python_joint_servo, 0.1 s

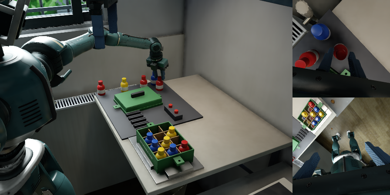R joints 158 6 -118 67 -23 106 -127, 351 -25 1410, 0 0 -100, 0 -100 0, 110. L joints 92 76 -113 50 94 -62 -140, 415 731 951, 12 25 -96, 90 -44 0, 36. Torso joints 455. Base. Camera 529 -637 1597, -12 86 -49, 99 13 -1
right.servo_j([2.762, 0.108, -2.065, 1.166, -0.400, 1.858, -2.223])
right.gripper.move(0.110)
left.servo_j([1.605, 1.329, -1.965, 0.874, 1.632, -1.077, -2.448])
left.gripper.move(0.036)
torso.move(0.455)
base.move(0.000, 0.000, 0.000)

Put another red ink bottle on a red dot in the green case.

left.servo_j([1.593, 1.327, -1.965, 0.870, 1.639, -1.067, -2.448])
